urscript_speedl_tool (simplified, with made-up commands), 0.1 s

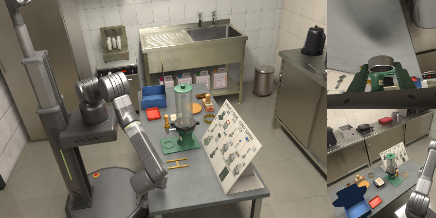R -93 883 850, 20 70 69, -96 1 27, 49. Base. Camera 952, -4 52 85, 100 8 0

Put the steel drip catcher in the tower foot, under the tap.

speedl(in_tool([-0.200, 0.049, 0.200, 0.30, -0.12, 0.25]), a=5)
rq_move(164)
set_base([0.000, 0.000, 0.00])
